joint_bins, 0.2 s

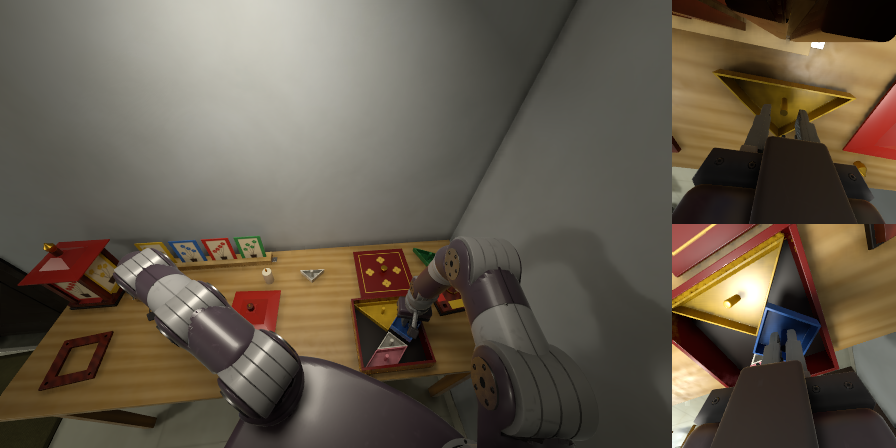R joints -20 41 32 93 -1 14 7, 406 -65 97, 0 0 -100, 24 -97 0, 11. L joints 80 77 4 57 -1 42 -52, 149 707 66, -1 0 -100, 46 -89 0, 37. Torso joints 776. Base. Camera 17 34 894, 65 27 -71, 38 -92 0

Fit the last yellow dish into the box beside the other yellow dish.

128 136 130 122 128 124 128 1 128 135 129 123 129 123 127 75 128 128 128 128
